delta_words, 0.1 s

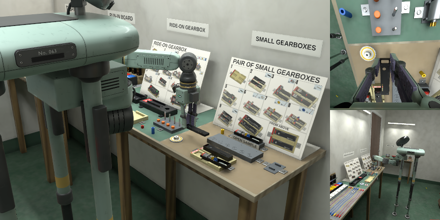R 88 565 1267, 1 100 -3, 80 1 60, 24. Base. Camera 628, 0 37 93, 100 1 0

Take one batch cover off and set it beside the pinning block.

R left 5 down 23 away 19 tipaway 1 ccw 2 close 24 B500500500
